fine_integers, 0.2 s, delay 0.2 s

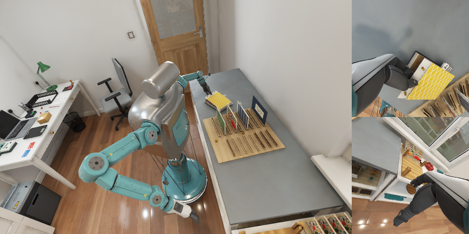R 323 -466 163, 0 0 -100, 100 0 0, 96, tips 15 -12 123, 21 106 124, 4 106 125. L 175 602 64, 68 -70 -22, 8 -22 97, 0, tips 17 -38 124, 21 -54 126, 3 -52 125. Base. Camera 549 -661 1076, -40 61 -68, 91 37 -20
32252,-46641,16307,22205,22220,17,9600,1502,-1200,12308,2122,10562,12425,404,10632,12533,17498,60250,6430,17325,6057,6128,1,1691,-3799,12448,2147,-5390,12593,262,-5209,12521,0,0,0

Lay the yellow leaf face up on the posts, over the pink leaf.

32255,-46671,16291,22207,22222,22,9600,1500,-1198,12309,2123,10560,12426,403,10630,12534,17024,60555,6033,19373,7155,4940,1393,1586,-3178,12444,2155,-6193,12578,302,-6235,12528,8,-9,-6
